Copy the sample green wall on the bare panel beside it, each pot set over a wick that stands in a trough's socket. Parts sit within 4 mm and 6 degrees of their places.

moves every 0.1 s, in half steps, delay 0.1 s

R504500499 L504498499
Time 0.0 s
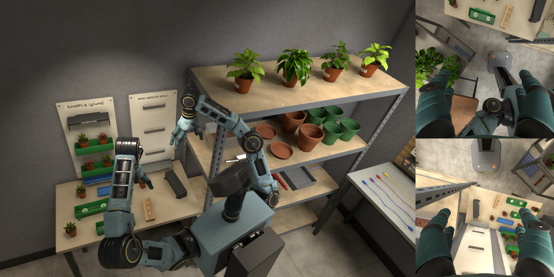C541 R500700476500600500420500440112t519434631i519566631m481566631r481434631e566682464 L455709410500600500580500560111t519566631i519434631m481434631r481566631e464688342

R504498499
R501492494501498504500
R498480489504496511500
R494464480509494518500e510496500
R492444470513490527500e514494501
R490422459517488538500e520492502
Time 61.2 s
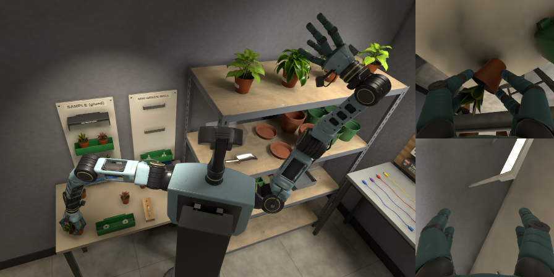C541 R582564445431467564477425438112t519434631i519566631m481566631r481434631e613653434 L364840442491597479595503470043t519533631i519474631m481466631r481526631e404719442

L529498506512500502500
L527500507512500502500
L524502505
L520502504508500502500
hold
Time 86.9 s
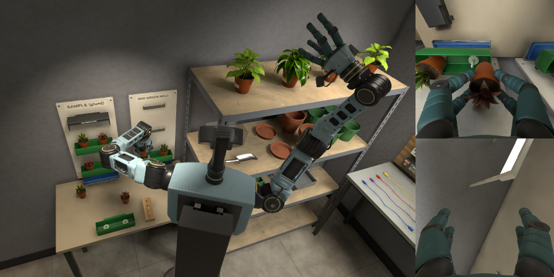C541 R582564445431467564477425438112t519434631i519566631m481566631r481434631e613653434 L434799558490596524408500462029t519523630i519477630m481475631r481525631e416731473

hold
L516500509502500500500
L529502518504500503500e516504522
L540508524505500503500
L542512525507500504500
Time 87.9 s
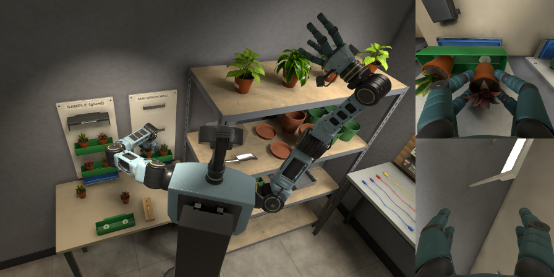C541 R582564445431468564477425438112t519434631i519566631m481566631r481434631e613653434 L441805563488595528408500462029t519523630i519477630m481475631r481525631e420734478

L500540498t499495499i501510498m501512497r501488497
L500536498i501510498m501512497r501488497
L503528496i501510498m501512497r501488497
L501516496i501511497m501512497r501488497
hold
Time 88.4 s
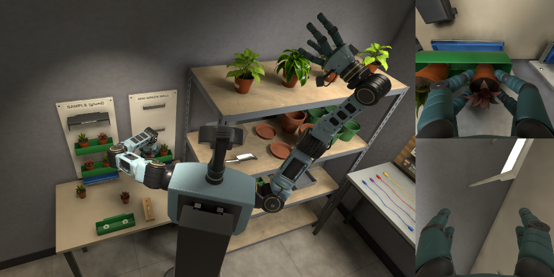C541 R582564445431468564477425438112t519434631i519566631m481566631r481434631e613653434 L441812563488595528408500462030t519523631i519477631m481475631r481525631e422737479

hold
Lt500493499i501511497m501513497r501487497
L500500498t500493498r501487496
Li501512496m501514496r501486496
Lt500495498i501509497m501511497r501489497
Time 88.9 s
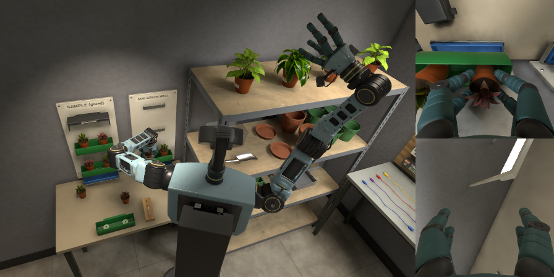C541 R582564445431467564477425438112t519434631i519566631m481566631r481434631e613653434 L441812563488595528408500462029t519523631i519477631m481474631r481525631e422737479

L500498498t500498499i500503499m500504499r500497499
Lt500501500i500499500m500499500r500501500
Lt500503500i500497500m500497500r500503500
Lt500505500i500495500m500495500r500505500
Lt500512501i500488500m500490500r500511500
Lt500509501i500490500m500493500r500508500
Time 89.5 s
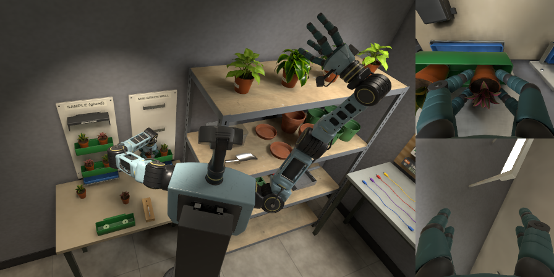C541 R582564445431467564477425438112t519434631i519566631m481566631r481434631e613653434 L441812563488595528408500462036t519526630i519474631m481471631r481529631e422737479

Li500494500r500504500
Lm500499500
L503494496
L504476493
L504456489
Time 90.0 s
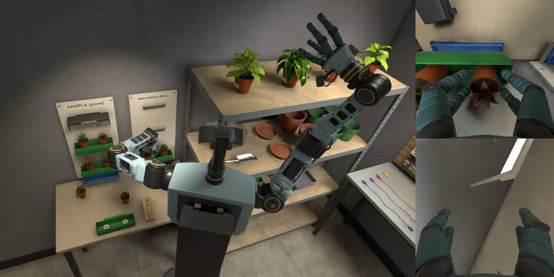C541 R582564445431467564477425438112t519434631i519566631m481566631r481434631e613653434 L441812563488595528408500462054t519535631i519465631m481465631r481536631e422737479

L505430485
L508416481
L508428479
L507454473498502500500
L509488455496510499500
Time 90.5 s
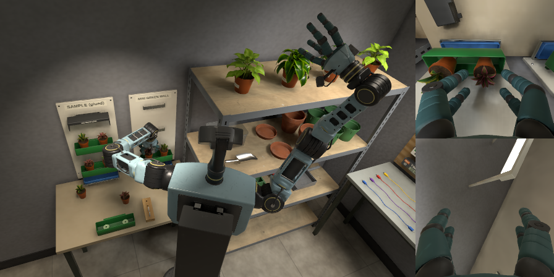C541 R582564445431467564477425438112t519434631i519566631m481566631r481434631e613653434 L442800560488595528408500462054t519535631i519465631m481465631r481536631e419733476

L512514429492518498500t500494500i500506500m500506500r500494500
L516534401491526496500t500488500i500512500m500512500r500488500
L519544384489534496500t500488500i500512500m500512500r500488500
L519548373487540495500t500487500i500512500m500512500r500488500
L520550369482544496500t500494500i500510500m500506500r500489500
